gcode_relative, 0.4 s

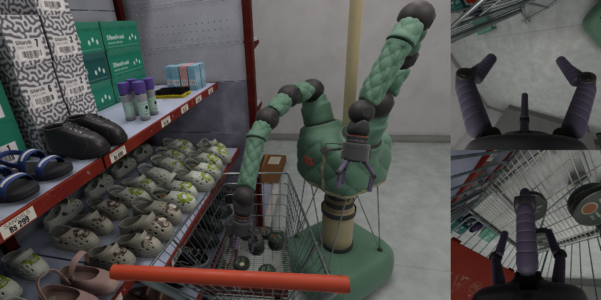R 656 83 536, 20 5 -98, -71 -68 -18, 88. L 383 362 866, 32 16 -93, -41 -86 -29, 102. Camera 1086 921 1383, -41 -83 -39, -87 48 -10

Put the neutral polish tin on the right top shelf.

T1 G91 G1 X-2.4 Y-1.0 Z-43.1 A-0.2 B-0.3 C4.1 S87.9
